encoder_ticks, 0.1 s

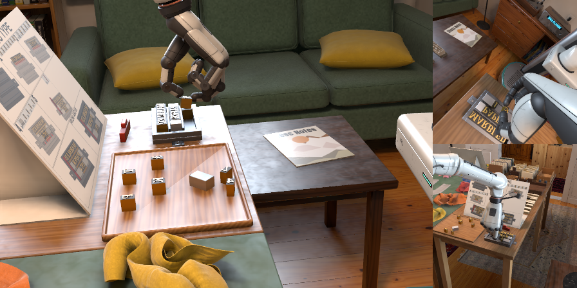R joints 14 30 88 -35 91 130, 607 -177 58, 35 6 -93, -92 -19 -36, 6, tips 25 47 155, 26 85 157, 9 64 89, -14 60 80, -31 59 72. Torso joints 431. Camera 503 997 474, 4 -91 -40, -100 -2 -5
2211,2388,3049,1652,3086,3530,6,25,47,155,26,85,157,9,64,89,-14,60,80,-31,59,72,431

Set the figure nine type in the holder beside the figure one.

2218,2395,3046,1660,3088,3559,0,25,54,151,27,77,153,9,64,89,-14,61,79,-30,59,72,431
